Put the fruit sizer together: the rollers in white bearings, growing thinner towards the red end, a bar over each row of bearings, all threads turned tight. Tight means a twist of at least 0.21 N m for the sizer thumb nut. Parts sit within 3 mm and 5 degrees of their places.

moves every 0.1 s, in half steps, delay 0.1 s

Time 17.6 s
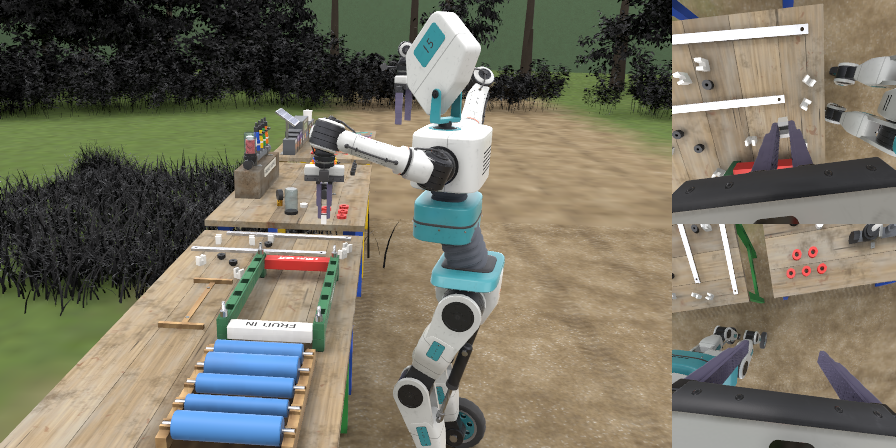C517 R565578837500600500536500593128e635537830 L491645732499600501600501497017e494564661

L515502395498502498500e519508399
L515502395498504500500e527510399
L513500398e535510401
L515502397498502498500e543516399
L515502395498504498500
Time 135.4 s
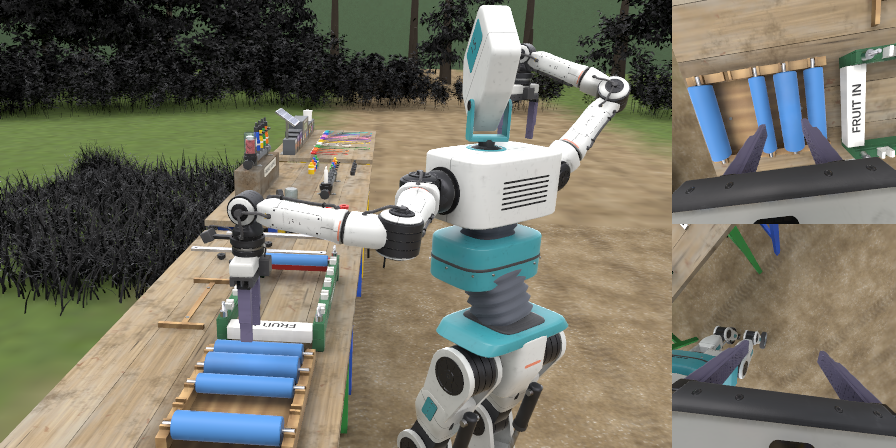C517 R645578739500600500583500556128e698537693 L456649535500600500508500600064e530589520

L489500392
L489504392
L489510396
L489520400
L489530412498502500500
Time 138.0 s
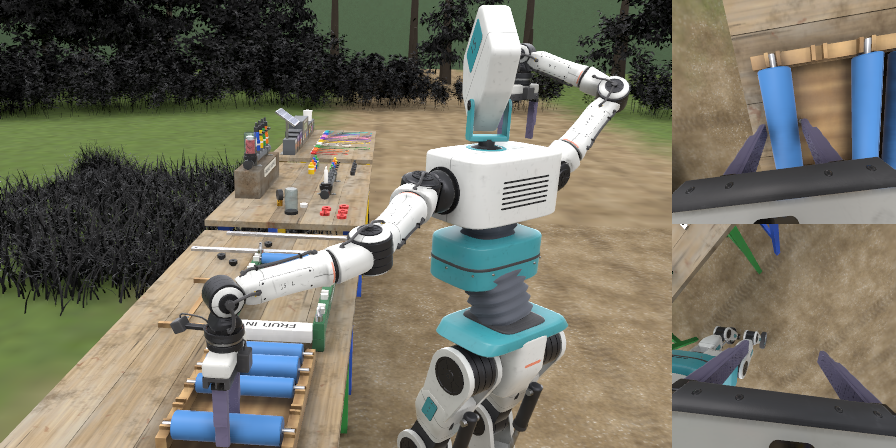C517 R645578739500600500583500556128e698537693 L452674487500600500508500600064e517598525

hold
L500500500500500498460
L500500500500500498490
L500492500500500500490
L500470500500500500490
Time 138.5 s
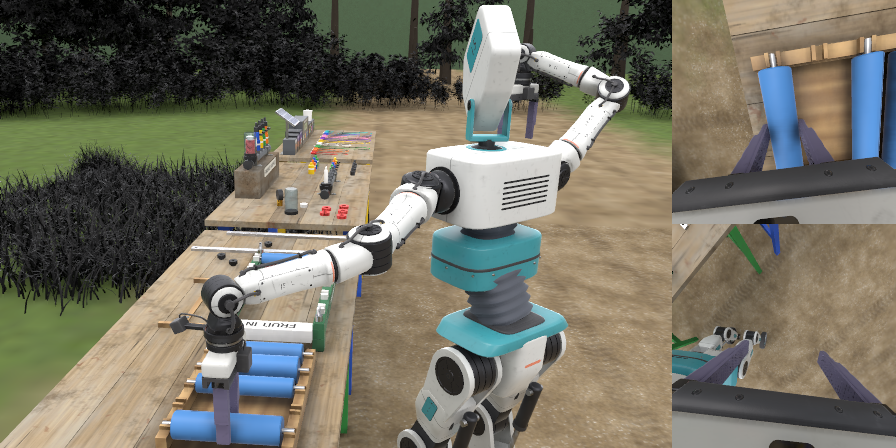C517 R645578739500600500583500556128e698537693 L452674487500600500508500600051e516598525

L500442506
L501418516
L505408530
L506412550
L506428568
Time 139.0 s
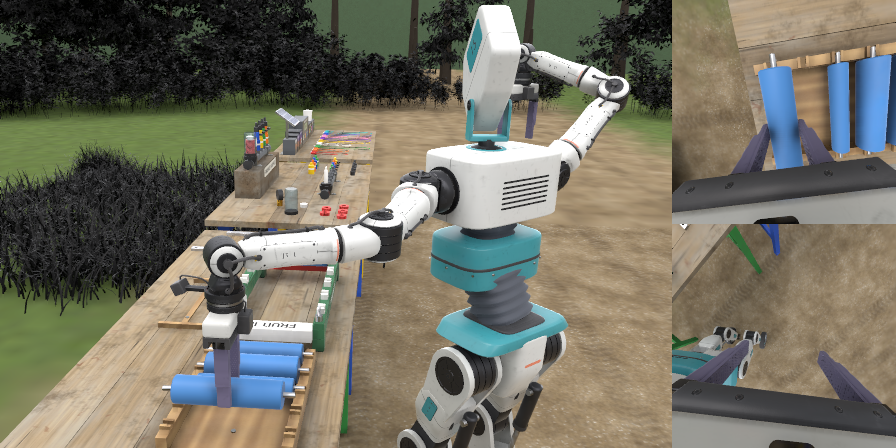C517 R645578739500600500583500556128e698537693 L452655492500600499508501600051e521591523

L509448586
L511468598
L511484602
L511494604
L509498606
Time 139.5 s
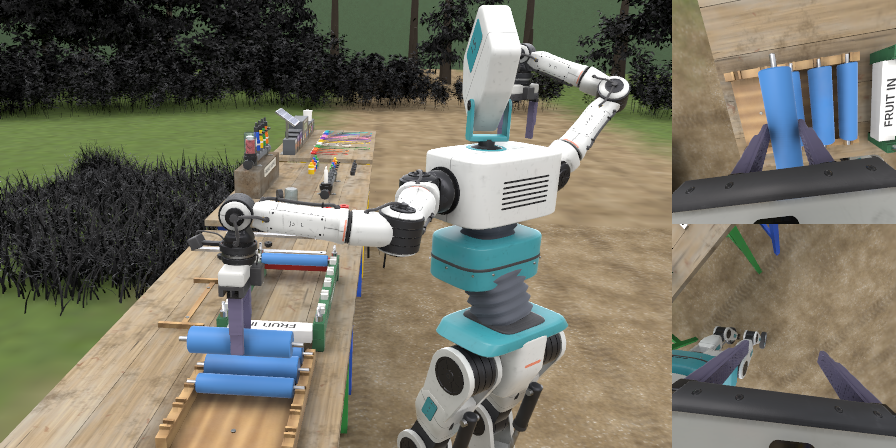C517 R645578739500600500583500556128e698537693 L455645517500600499508501600051e529587520

L509500608
L509500608
L509500606
L509500606
L509498608e466508509
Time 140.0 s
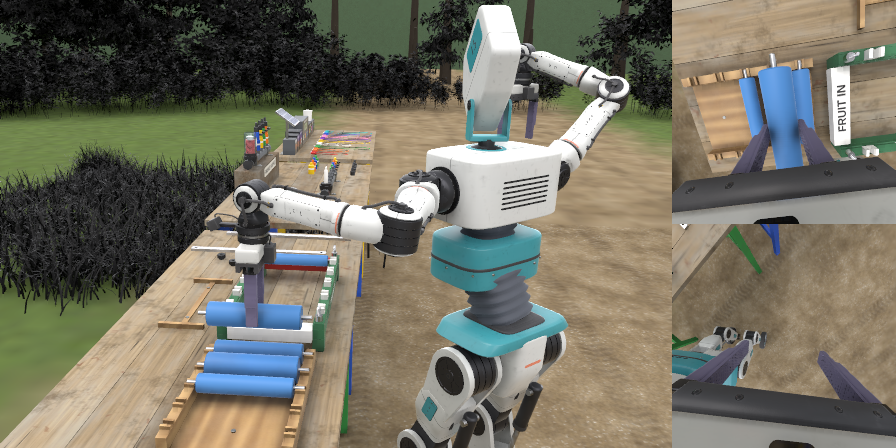C517 R645578739500600500583500556128e698537693 L458645543500600499508501600051e529587520

L509498606
L509498606
L511500604
L509498604
L509498604
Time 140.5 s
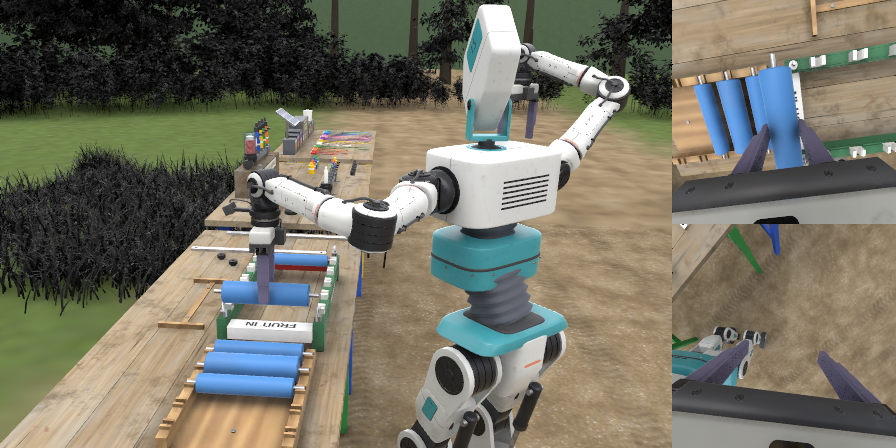C517 R645578739500600500583500556128e698537693 L461645575500600499508501600051e517587524

L511500604e435506536
L511504604
L509510602
L509520596
L509530580
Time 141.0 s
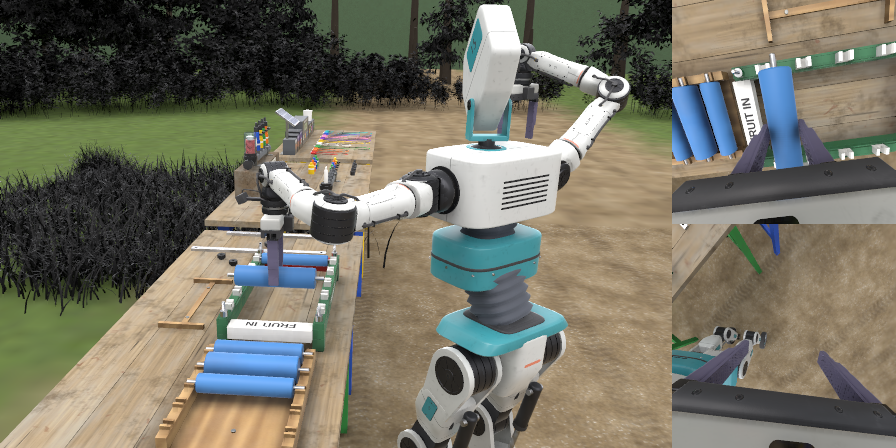C517 R645578739500600500583500556128e699537693 L463647604500600499508501600051e499587536

L506538558
L503540536
L503532516
L500520504
hold
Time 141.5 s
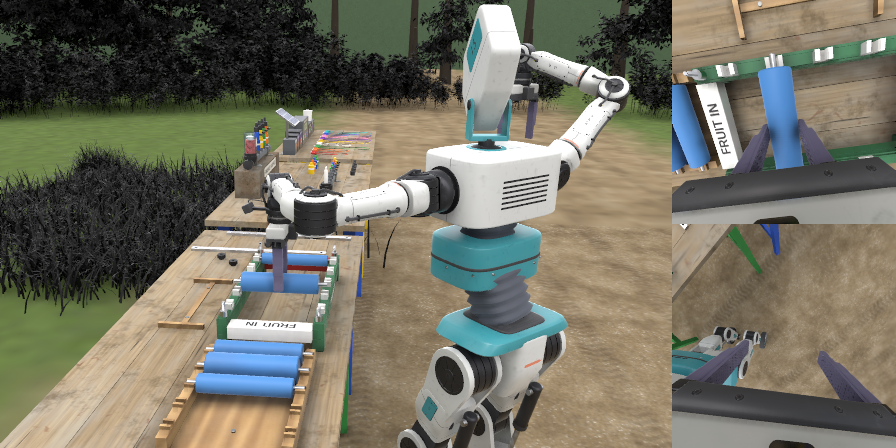C517 R645578739500600500583500556128e699537693 L465657615500600500508500600051e489587545

hold
hold
L500498500
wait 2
L502502500
L502506500
L502508498
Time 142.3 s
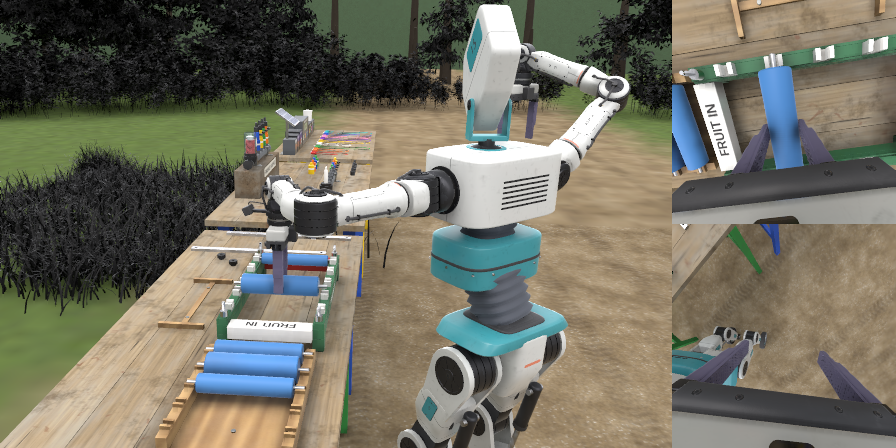C517 R645578739500600500583500556128e699537693 L465658615500600500508500600051e489587545

L500508498
L500510500
L500510500
L500508500
L500508500
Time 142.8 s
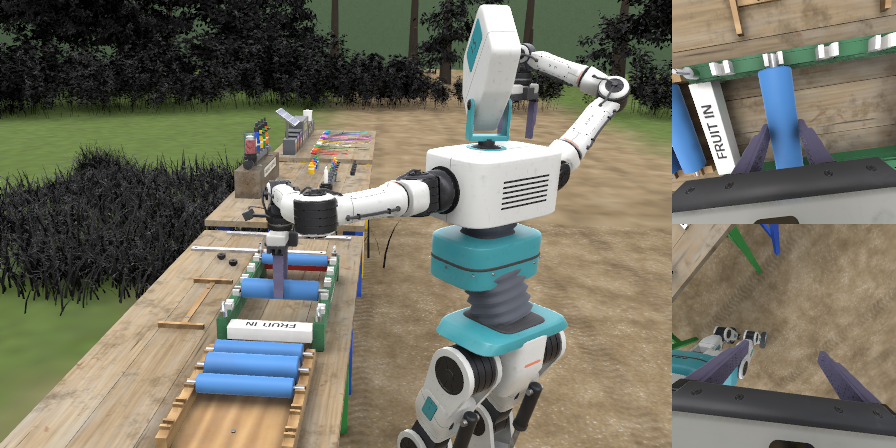C517 R645578739500600500583500556128e699537693 L465661615500600500508500600051e489587545

L500510500
L500510500
L500508500
L500504500
L502502500
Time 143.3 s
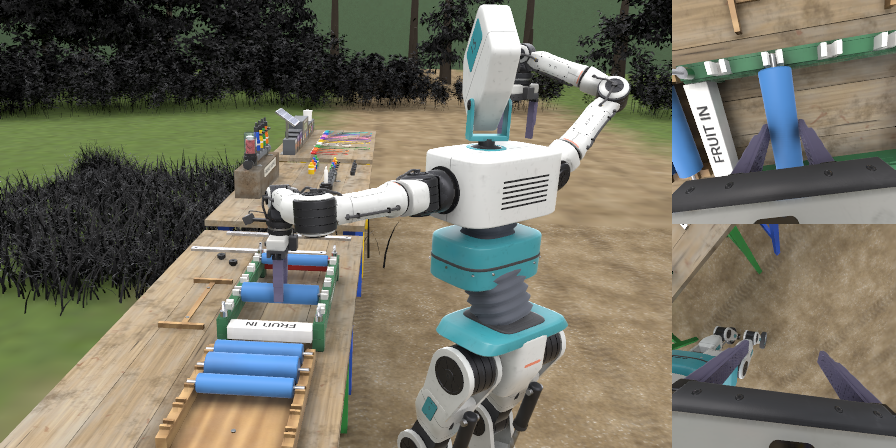C517 R645578739500600500583500556128e699537693 L465664615500600500508500600051e489587545

hold
hold
L500498500
hold
hold
hold
L500500500500500500510
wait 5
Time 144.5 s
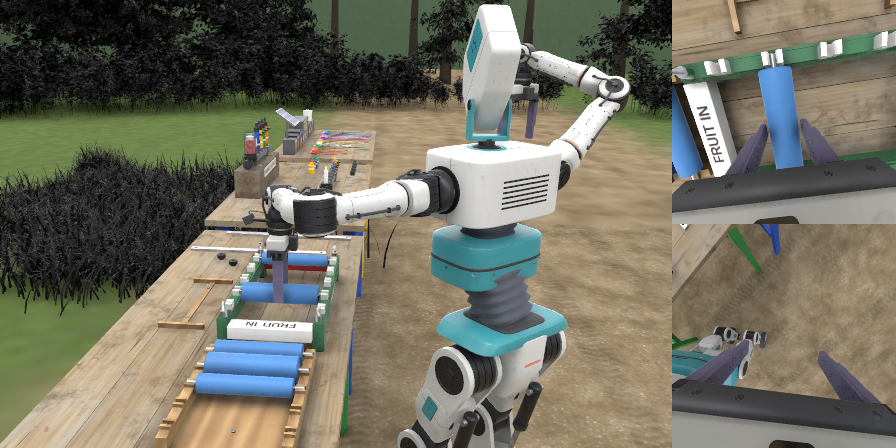C517 R645578739500600500583500556128e699537693 L465664615500600500508500600061e489587545

L500496500
L500478500
L500456500500500500489
L500432494
L499426478
L494454444
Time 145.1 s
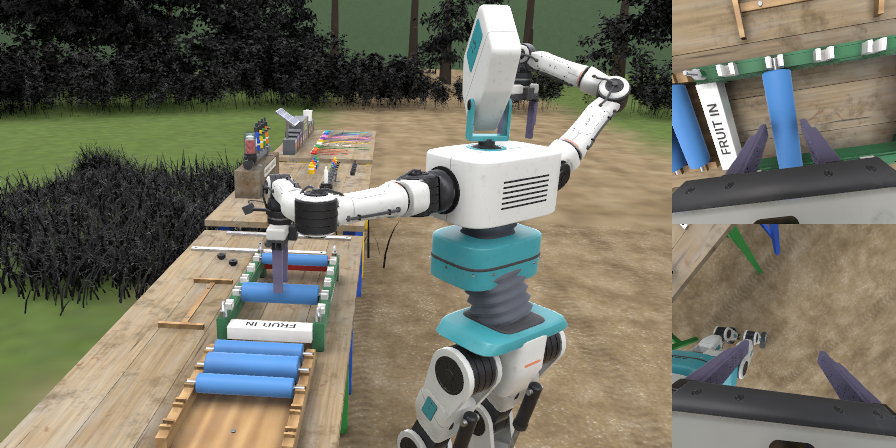C517 R645578739500600500583500556128e699537693 L465654615499600500508500600060e490586544

L491486412
L489500398e568500440
L489502398
L489500400
L491500398
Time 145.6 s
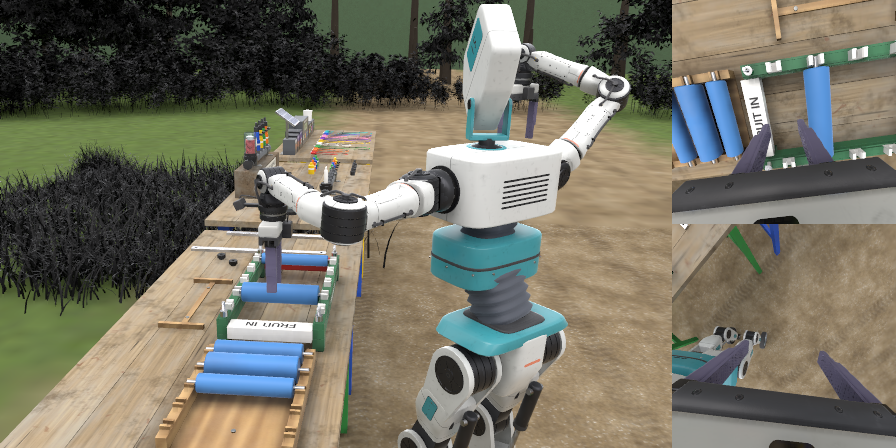C517 R645578739500600500583500556128e699537693 L462648592500600500508500600050e505585531

L491500398
L489500400e555502474
L489500400e547508480
L489500400
L489500400
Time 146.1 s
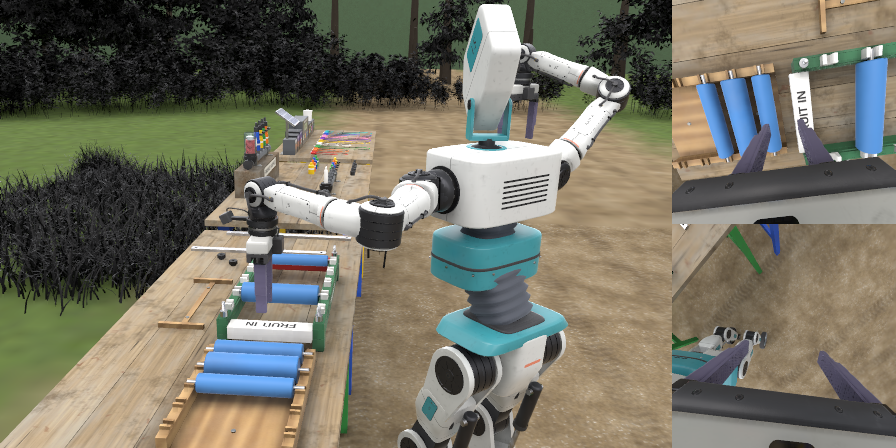C517 R645578739500600500583500556128e699537693 L459648564500600500508500600050e522585522

L489502400
L489506400
L489510402
L489520408
L489528418
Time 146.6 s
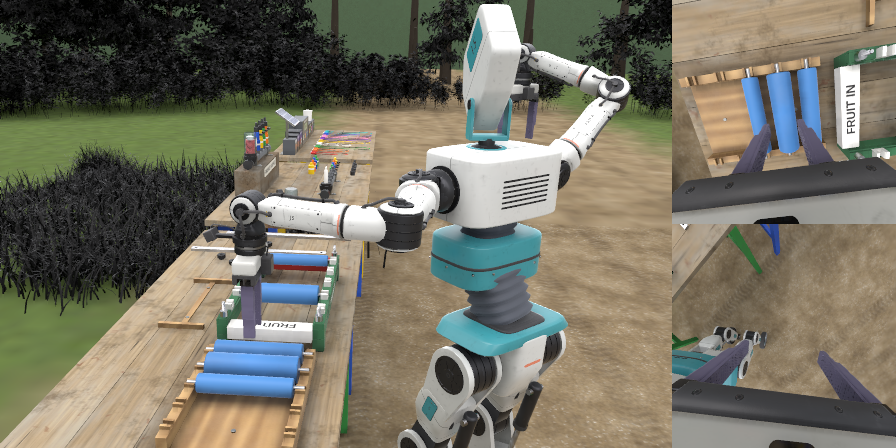C517 R645578739500600500583500556128e699537693 L456650537500600500508500600050e530585520

L494536440e500520498
L497540462e498520500
L497534482
L498522494
L498510500500502500500
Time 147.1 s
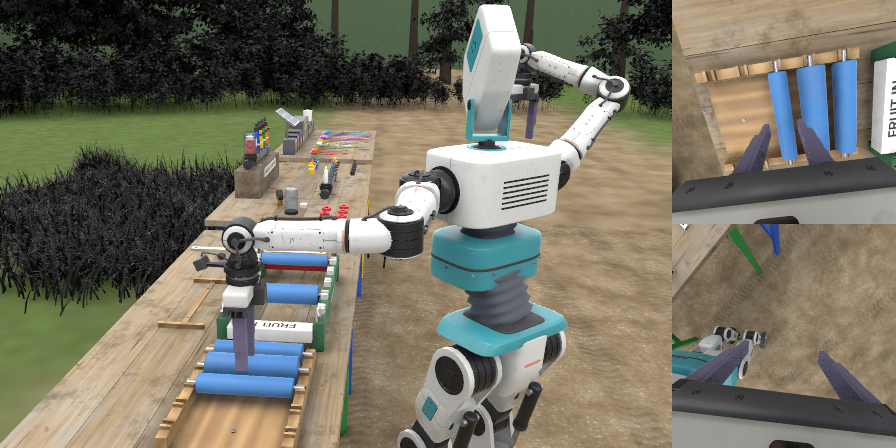C517 R645578739500600500583500556128e699537693 L455659522500600500508500600050e530588520

hold
hold
L500504502500500500497
L500522502
L498540504
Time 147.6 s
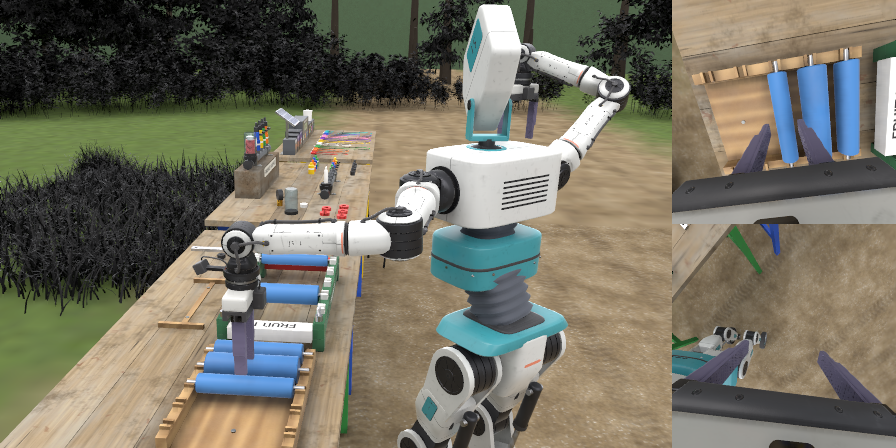C517 R645578739500600500583500556128e698537693 L455661522500600500509500600050e530589520

L498548502
L500550500
L500540500
L500526500
L500512500
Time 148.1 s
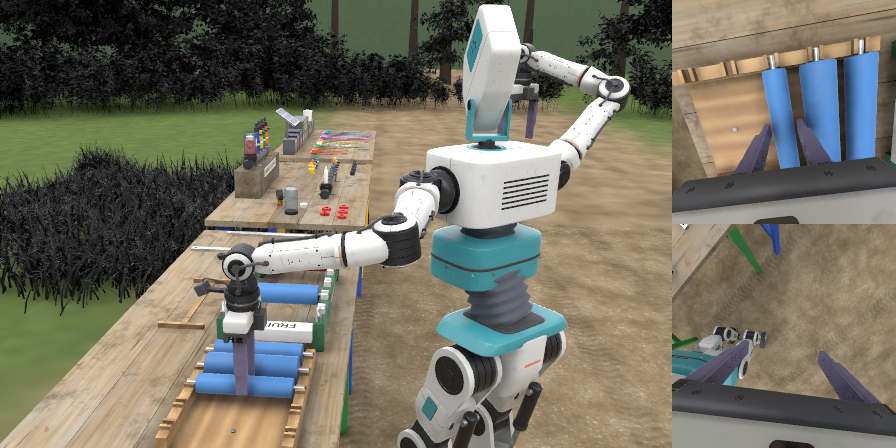C517 R645578739500600500583500556128e698537693 L455673523500600500509500600047e529593520

hold
L500500500
L500500500500500500460
L500500500500500500460
L500500500500500500460
L500500502500500500460
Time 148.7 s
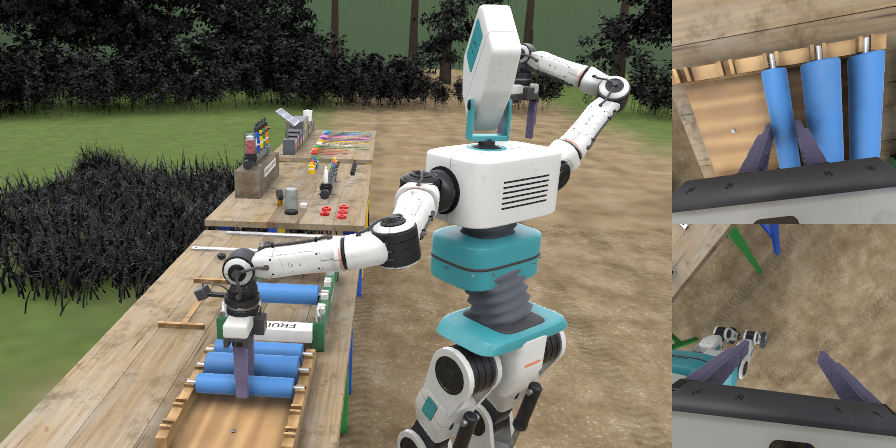C517 R645578739500600500583500556128e699537693 L455674522500600500509500600040e528593520

L500496502
L500474502
L500448506
L502422514e506482498
L503404526
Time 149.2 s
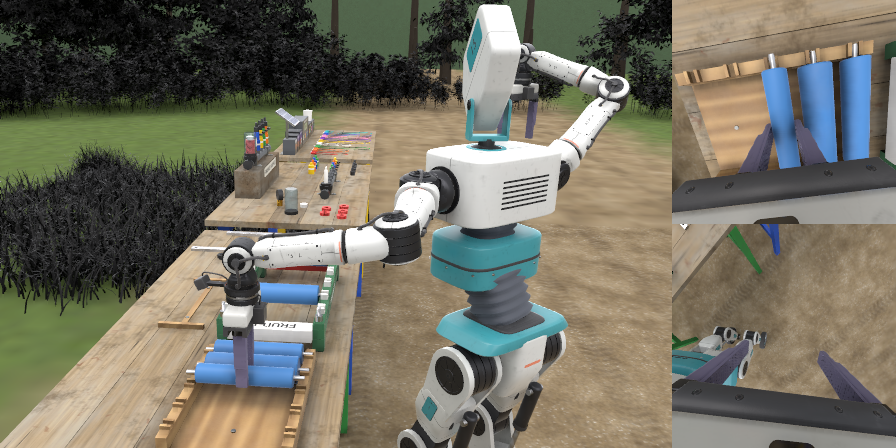C517 R645578739500600500583500556128e698537693 L455667523500600500509500600039e529591520

L506408548
L508422568
L509444588
L509466600
L509484606
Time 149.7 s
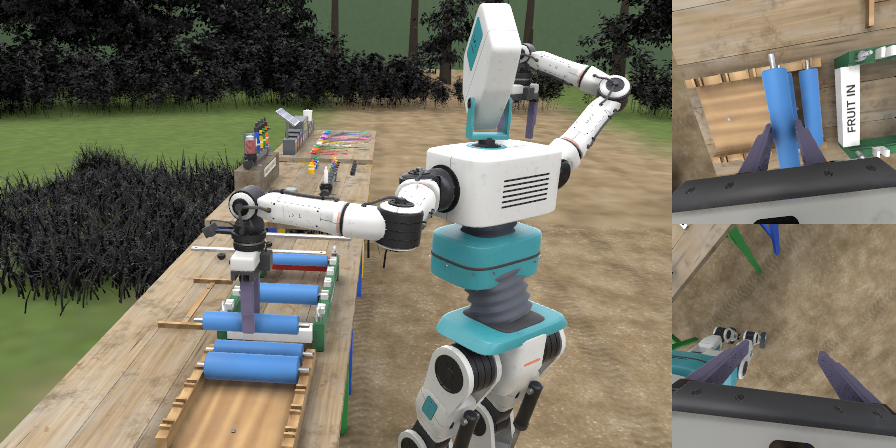C517 R645578739500600500583500556128e699537693 L457646541500600499509501600039e529584520

L511494608
L512498610e460506513
L510498610e453506518
L511498608e445504524
L511498608e441502528
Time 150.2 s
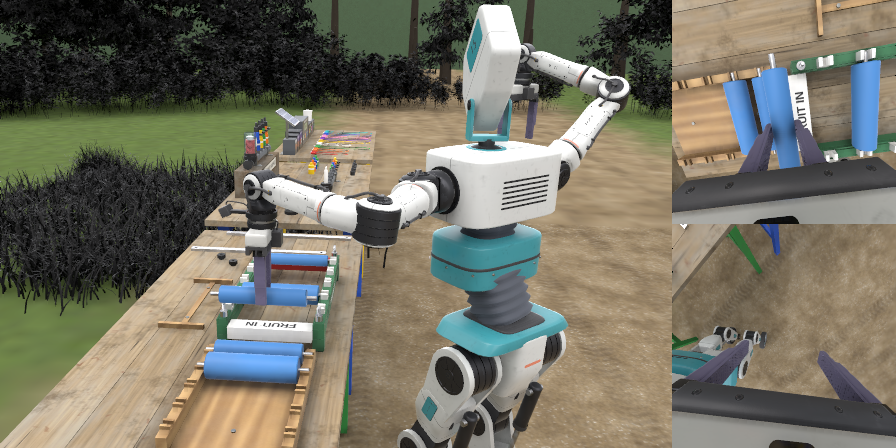C517 R645578739500600500583500556128e699537693 L459645571500600499509501600039e519584523

L511498608e437502534
L509500608e431502542
L510500610502498500500e428508550
L512498610
L511498608
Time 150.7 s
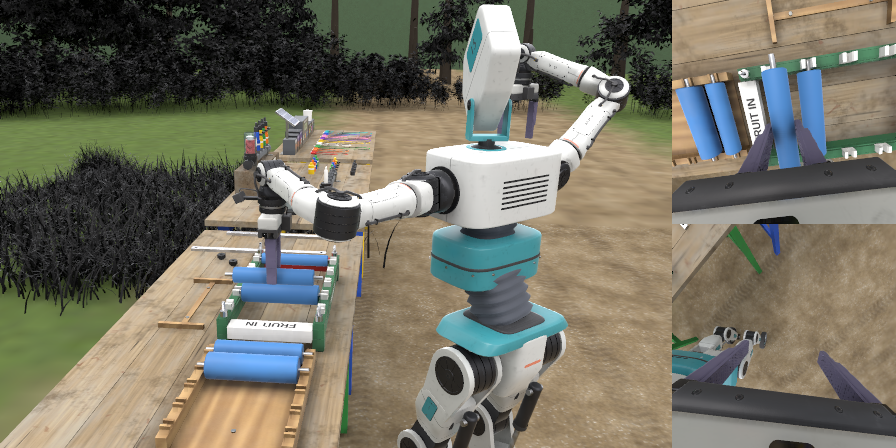C517 R645578739500600500583500556128e698537693 L462645601500600500508500600039e500585534

L511498608
L509498608
L511500608
L511502608
L511504608
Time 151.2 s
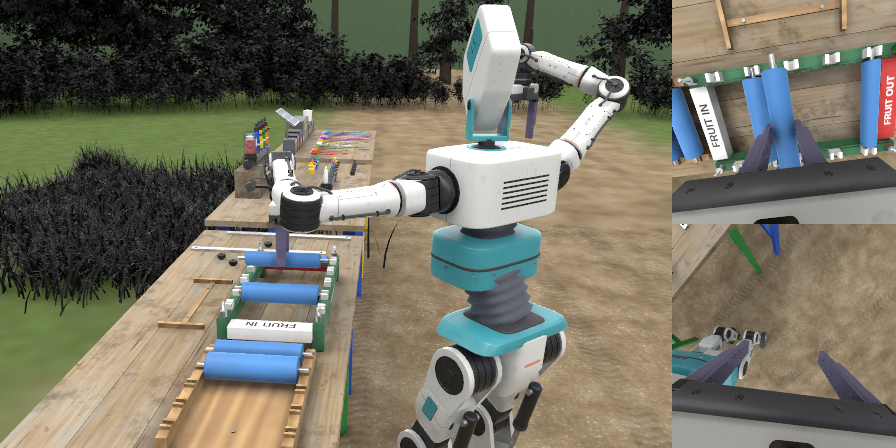C517 R645578739500600500583500556128e699537693 L466645632500600500508500600039e481587556

L509514602
L509526592e475510581
L506538570e484506565
L506542548
L503536524
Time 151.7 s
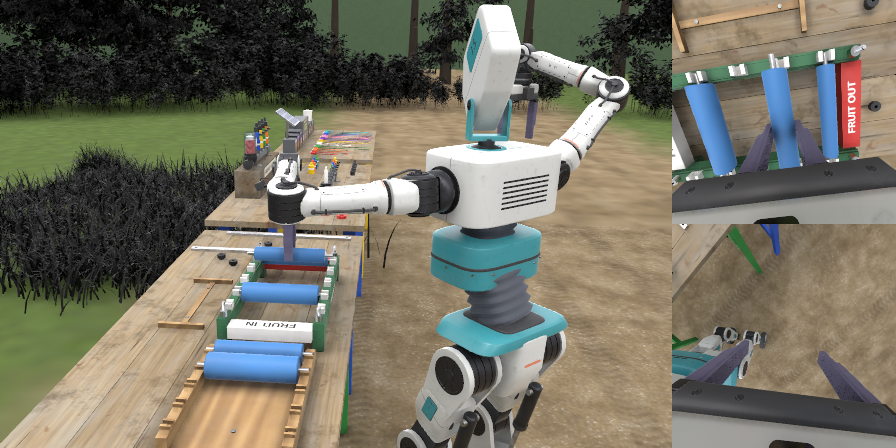C517 R645578739500600500583500556128e699537693 L468652656500600499508501600039e472591580

L500526506
L500512500
hold
L500498500
hold
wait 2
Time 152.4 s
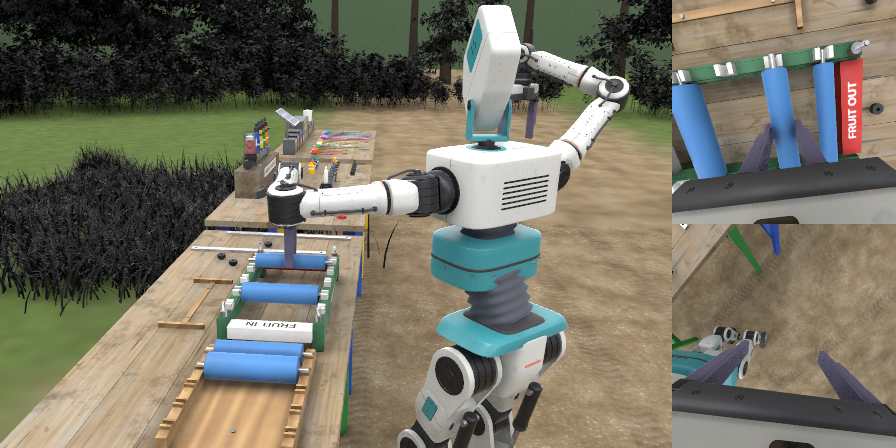C517 R645578739500600500583500556128e698537693 L468657658500600500508500600039e472593583

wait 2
L500502500
L500506500
L500510500500502500500
L500510500
L500510500
L500508500
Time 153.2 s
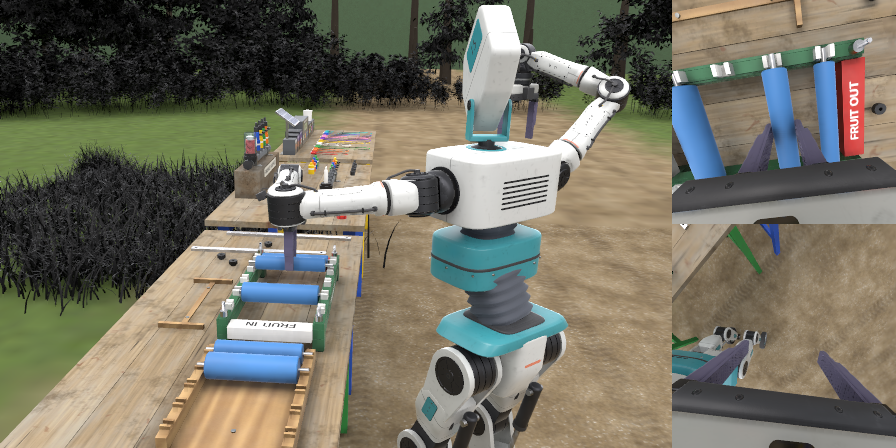C517 R645578739500600500583500556128e698537693 L468660658500600500509500600039e472593583

L500510500
L500510500
L500510500
L500510500
L500508498
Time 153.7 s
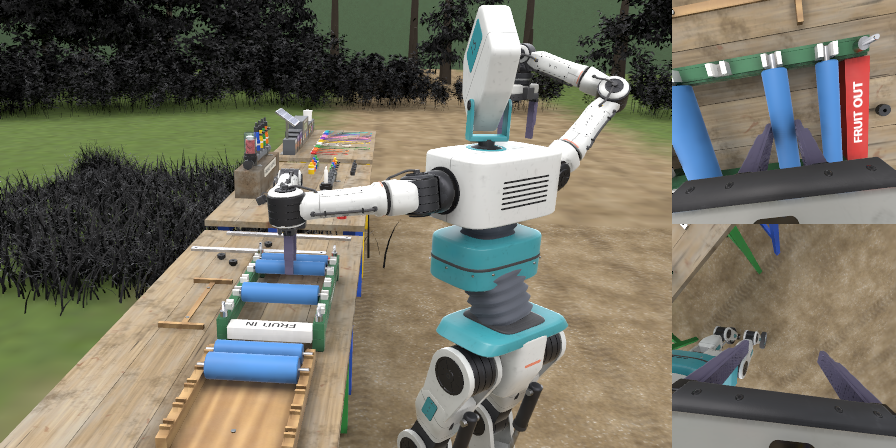C517 R645578739500600500583500556128e698537693 L468663658500600500509500600039e472594583

L500504500
hold
hold
L500502500500500500510
hold
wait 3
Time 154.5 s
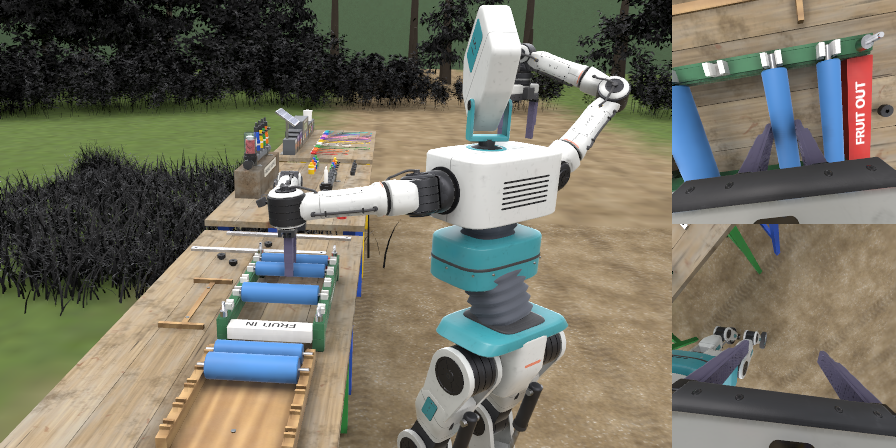C517 R645578739500600500583500556128e698537693 L468664658500600500509500600047e472594583

hold
hold
L500482500
L500456498500500500504
L499434484
L497426468
